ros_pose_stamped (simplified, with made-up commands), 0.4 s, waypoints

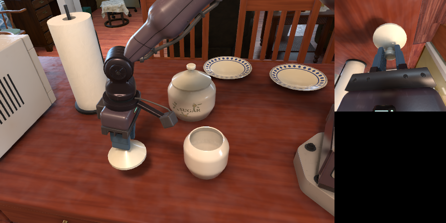R 459 244 149, 14 6 -99, -35 94 1, 24. Camera 156 507 514, 45 -65 -61, -85 -52 -7
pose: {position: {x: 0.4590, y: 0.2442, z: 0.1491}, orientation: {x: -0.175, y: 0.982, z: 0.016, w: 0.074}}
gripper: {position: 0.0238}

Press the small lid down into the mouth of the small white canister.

pose: {position: {x: 0.3584, y: 0.1541, z: 0.1804}, orientation: {x: -0.175, y: 0.982, z: 0.015, w: 0.070}}
gripper: {position: 0.0000}
